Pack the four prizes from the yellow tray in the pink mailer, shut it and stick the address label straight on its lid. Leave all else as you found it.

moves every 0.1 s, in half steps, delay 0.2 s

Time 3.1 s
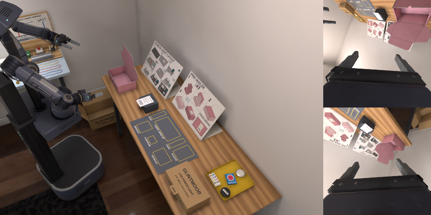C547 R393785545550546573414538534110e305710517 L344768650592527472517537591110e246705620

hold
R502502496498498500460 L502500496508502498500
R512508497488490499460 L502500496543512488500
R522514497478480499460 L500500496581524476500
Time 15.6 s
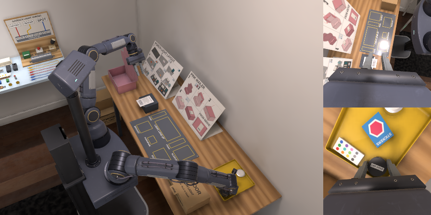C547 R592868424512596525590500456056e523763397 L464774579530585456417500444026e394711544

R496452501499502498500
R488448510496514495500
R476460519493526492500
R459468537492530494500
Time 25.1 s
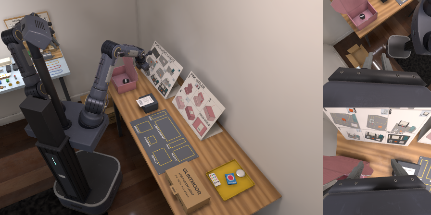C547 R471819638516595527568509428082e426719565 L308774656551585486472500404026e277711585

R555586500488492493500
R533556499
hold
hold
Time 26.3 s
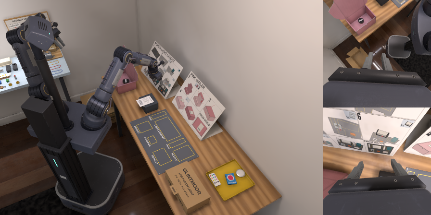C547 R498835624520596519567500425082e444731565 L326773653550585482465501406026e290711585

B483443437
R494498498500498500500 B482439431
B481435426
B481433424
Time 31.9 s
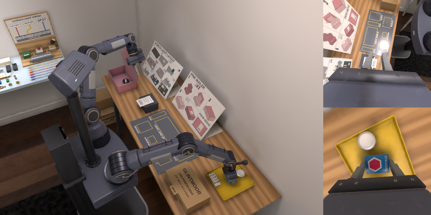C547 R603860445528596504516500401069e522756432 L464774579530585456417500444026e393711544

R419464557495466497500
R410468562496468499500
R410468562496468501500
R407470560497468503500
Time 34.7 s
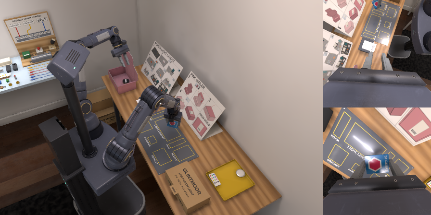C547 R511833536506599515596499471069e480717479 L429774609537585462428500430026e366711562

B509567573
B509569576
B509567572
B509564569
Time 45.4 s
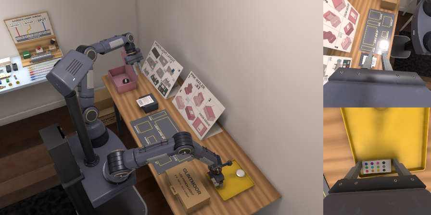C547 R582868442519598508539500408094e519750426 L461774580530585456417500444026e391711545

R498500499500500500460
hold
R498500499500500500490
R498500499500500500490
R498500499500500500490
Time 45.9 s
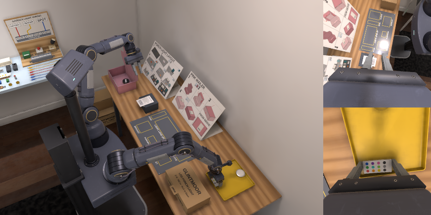C547 R582868442519598508539500408085e519750426 L461774580530585456417500444026e391711545

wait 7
R497498497
hold
hold
hold
R498476499
R495450504501502498500
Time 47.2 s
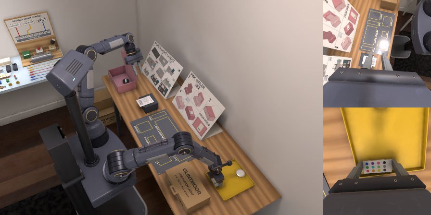C547 R581868442519598508539500408085e519750426 L461774580530585456417500444026e391711545

R479440527503506495500
R460444555502510493500
R444452574502512493500
R440460580503510495500
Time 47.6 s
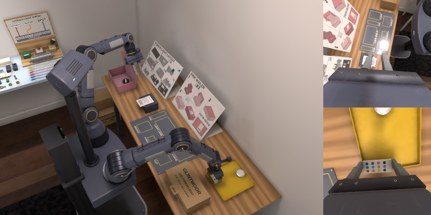C547 R576855450523597508534500406085e513740429 L461774580530585456417500444026e391711545

R436466581504508499500
R434466581502508501500
R435466579502508501500
R435468579502508501500
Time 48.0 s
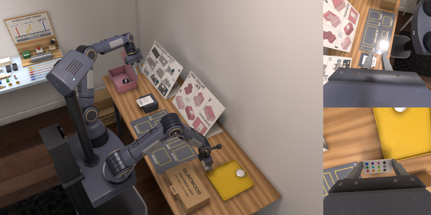C547 R565849465525597509528502404085e503730441 L461774580530585456417500444026e391711545

R435468577501508504500
R431468578499508504500
R431468578499508504500
R430470576497508503500
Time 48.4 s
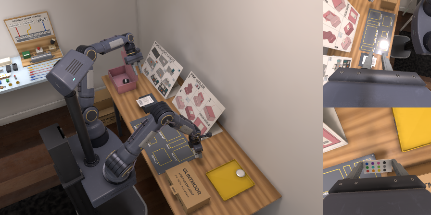C547 R551841482523597508522503403085e491724453 L461774580530585456417500444026e391711545

R430468576495510504500
R435472571495510504500
R458482543497506503500
R484494515
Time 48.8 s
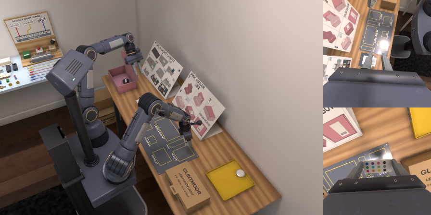C547 R537835498521598504516500401085e477721464 L461774580530585456417500444026e391711545

hold
hold
hold
hold
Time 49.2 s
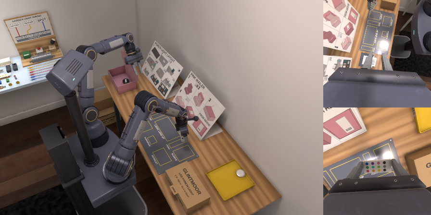C547 R535834501521598503515500401085e475721465 L461774580530585456417500444026e391711545

R501500496
hold
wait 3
B501505506
B503515516
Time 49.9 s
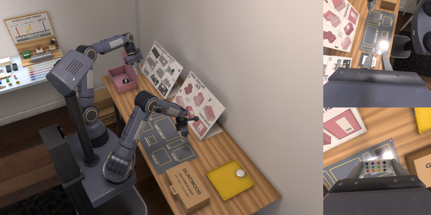C547 R535834500521598503515500401085e476721465 L461774580530585456417500444026e391711545

B505526529
B507536540
B508544550
B508552558
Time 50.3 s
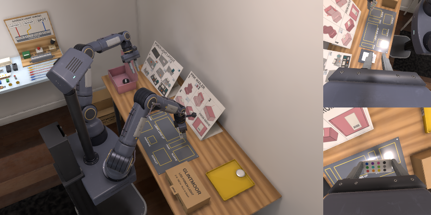C547 R527834520520598505523500403085e471721480 L447774594533585459422500437026e380711553

B509559566
B510565573
B510568576
B510569577
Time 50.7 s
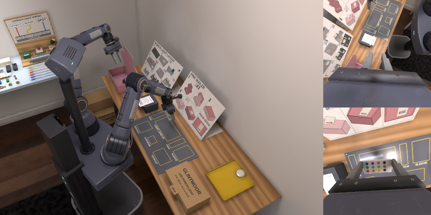C547 R502834564519598508540500408085e453721514 L409774621540585466435500424026e350711569

R498500498 B510566574
B510566574
B509560567
B508555562
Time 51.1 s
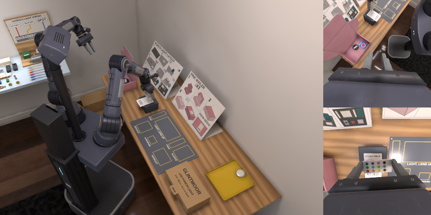C547 R461834609517598512559500420085e425721549 L357774645547585475453500412026e313711580

B506547555
B505539545
B505528531
B504517518
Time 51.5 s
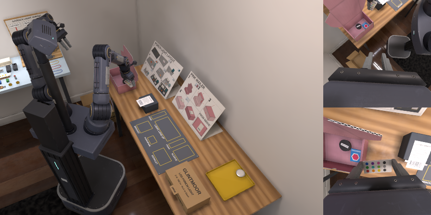C547 R430834633515598515571500429085e400722571 L322774652550585483467500406026e284711584

hold
hold
hold
hold
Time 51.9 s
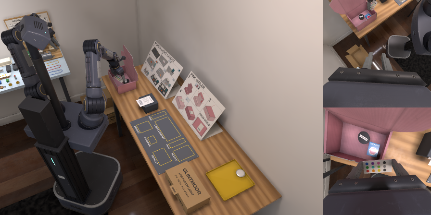C547 R418834640514598515574500433085e395721574 L309774655551585485471500404026e278711583

hold
hold
hold
R498502504500502500500
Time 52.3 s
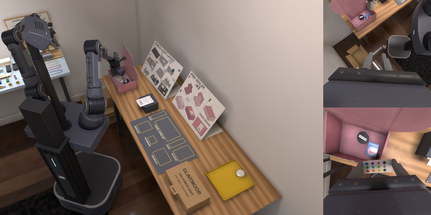C547 R419834640514598515574500433085e395721574 L310774655551585485471500404026e278711583

R493506541502512501500
R488512580504524502500
R484518600504532502500 L501502498
R484520598504532502500
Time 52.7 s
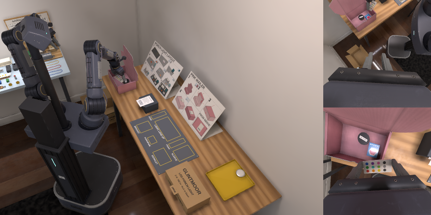C547 R417835649515598515567501426085e392727580 L310774654551585485471500404026e278711583

R485524591502534501500
R486534574498532499500
R479562543498520499500
R473588512500508500500
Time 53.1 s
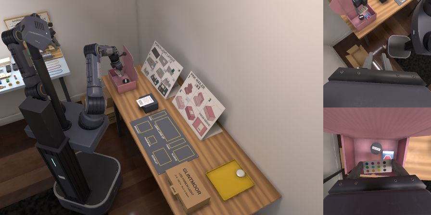C547 R414840666517598512550501414085e388745592 L310774655551585485471500404026e278711583

R476594496
R479592493
R487578495
R496560494500500500510
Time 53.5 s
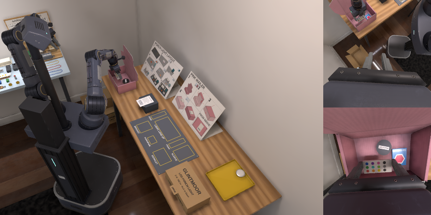C547 R409857670519598509544500410085e385759598 L310774655551585485471500404026e278711583

R500530496500500500508
R500510496
hold
R502500496
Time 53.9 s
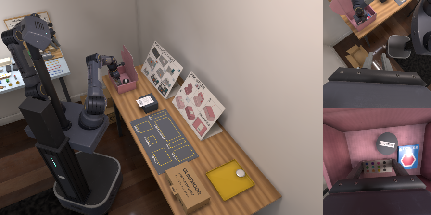C547 R408868670519598509544500410085e385765599 L310774655551585485471500404026e278711583

hold
hold
hold
R502474496
R504446495502500501500
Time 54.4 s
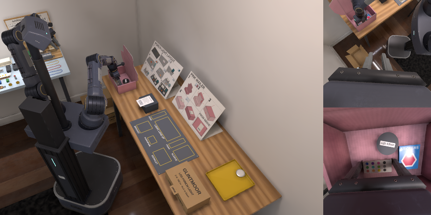C547 R408868670519598509545500410093e385765599 L310774655551585485471500404026e278711583

R516418487510496502500
R532410477516494504500
R546408463514492504500
R554418449508494501475
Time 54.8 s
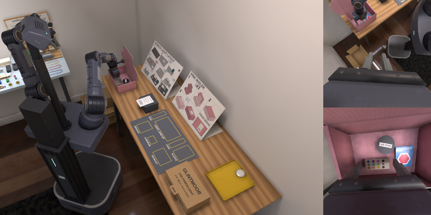C547 R410856669517597514546504411093e387749594 L310774655551585485471500404026e278711583

R557424437510496496500
R556428430512500492500
R553430427515500491500
R553430427517500492500
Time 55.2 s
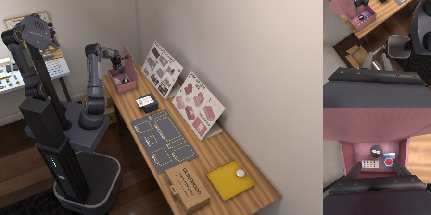C547 R421838658517596523550512414093e392730582 L310774655551585485471500404026e278711583

R556432430515498496500
R560432436510496498500
R573436446504492500500
R583442457502492501500
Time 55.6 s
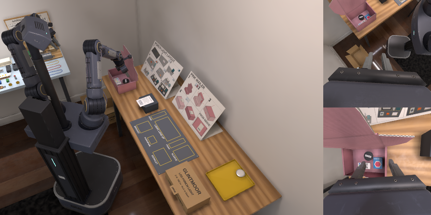C547 R433823644521592534551519416068e399714566 L310774654551585485471500404026e278711583

R594456473497492501500
R604472486495492502500
R606502495489494500500
R605528499489494495500
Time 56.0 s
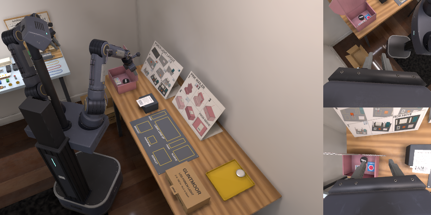C547 R451812636518592535556520420068e415711556 L310774654551585485471500404026e278711583

R597554498487496490500
R588570492488500486500
R581578489489500485500
R575578488490500483500
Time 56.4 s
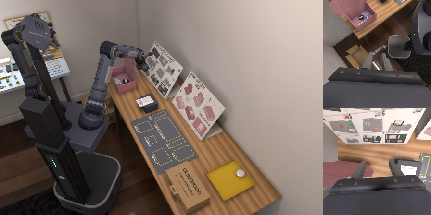C547 R472819636521594528560510420068e424720566 L310774655551585485471500404026e278711583

R545550491
R516518494
hold
hold
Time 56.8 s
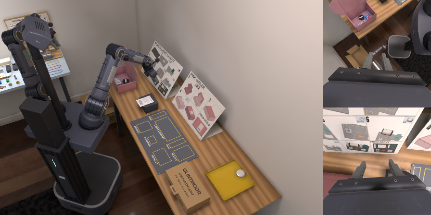C547 R485832634529593522560501420068e428727572 L310774655551585485471500404026e278711583

R498500499
hold
R498500499
R496500500
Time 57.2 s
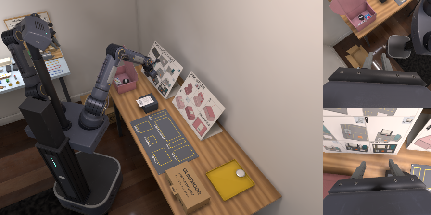C547 R485832634529593523560501420068e428727572 L310774654551585485471500404026e278711583

hold
hold
hold
B500499499
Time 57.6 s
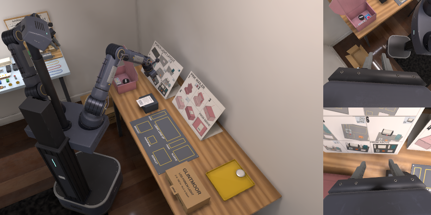C547 R485832635529593523560501420068e427727573 L310774655551585485471500404026e278711583

B498492492
B496482482
B494471471
B490460461
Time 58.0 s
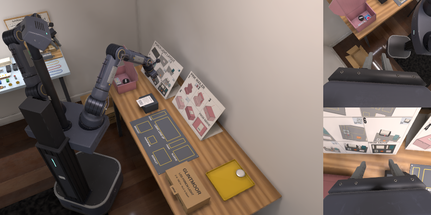C547 R490831630530593522558501419068e431727569 L316774654551585484469500405026e283711583

B487451451
B486445444
B485441440
B484437435
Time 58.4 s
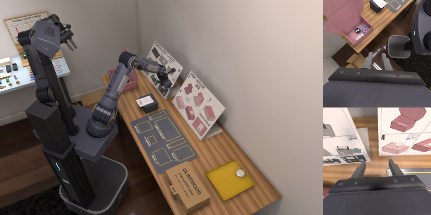C547 R526832594533593517544500410068e455728547 L358775645547585476454500411026e310711581

B483434431
B483434430
B483434431
B484438436
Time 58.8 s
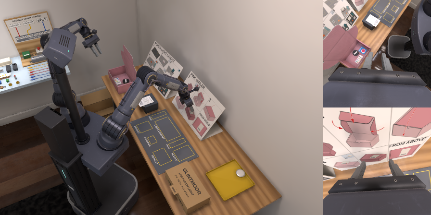C547 R561832539535593510526501403068e481727508 L407774622541585467437500422026e345711570

B485442441
B487449447
B490457455
B493467466
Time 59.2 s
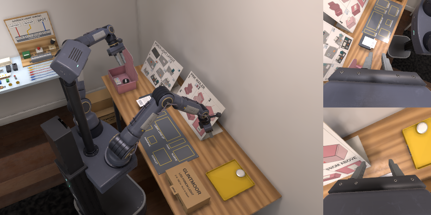C547 R580832494536593505511501401068e498727470 L440774600536585461426500432026e376711555

B495476476
B497487487
hold
hold
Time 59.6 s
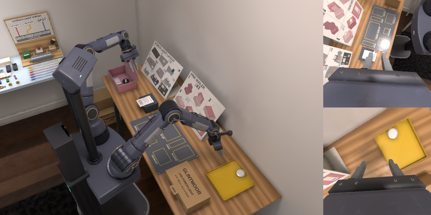C547 R587832470537593502503501400068e504727453 L456774587533585459421500438026e388711547

hold
hold
hold
hold
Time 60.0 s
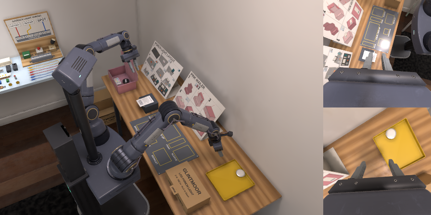C547 R587832471537593502503501400068e504727453 L455774587533585459421500438026e388711547

hold
R528520480
R560540463502498498500
R576550451502496498500
R576548451502496498500
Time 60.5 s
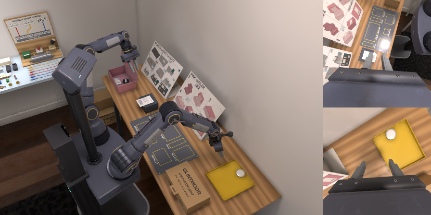C547 R593836468537593502504501400068e509732451 L455774587533585459422500438026e388711547

R574548452499496496500
R572550452499496496500
R570552455499496496500
R564554456499498496500
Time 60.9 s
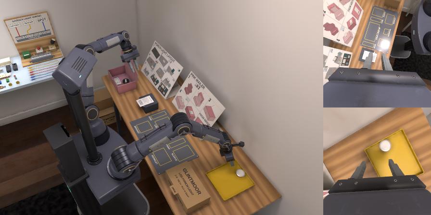C547 R607845459538592503506501400068e521746445 L455774587533585459422500438026e388711547

R539538473499498496500
R512518489
R500504500
hold
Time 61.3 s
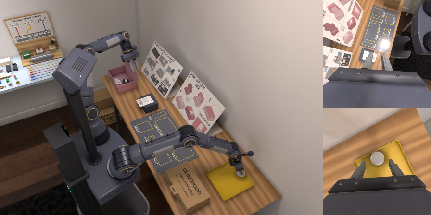C547 R618854452540592503508500400068e527758441 L455774587533585459421500438026e388711547

hold
hold
hold
R495498497
R495498495
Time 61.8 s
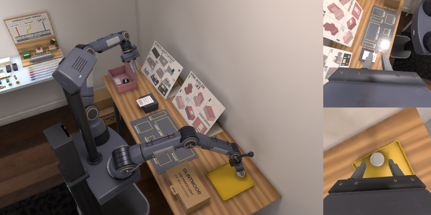C547 R618854452540591503508500400068e527759441 L455774587533585459421500438026e388711547

hold
R495500497
hold
hold
R506532501
